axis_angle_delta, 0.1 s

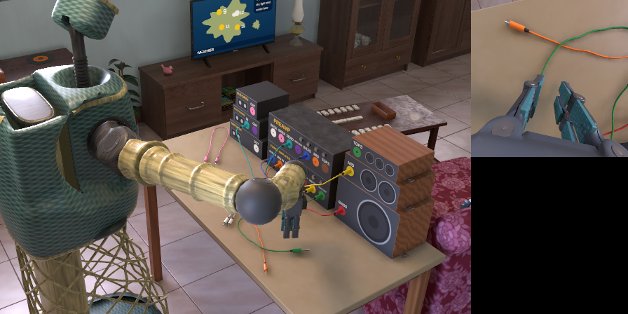R 551 -450 82, -1 0 -100, 47 88 0, 30. Base. Camera -526 -1670 1350, 49 70 -52, 83 -56 1

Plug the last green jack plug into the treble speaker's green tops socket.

position: -2.2 -1.5 -2.6; rotation: 0.00 0.07 -1.00 0.7
base: 0.0 0.0 0.0
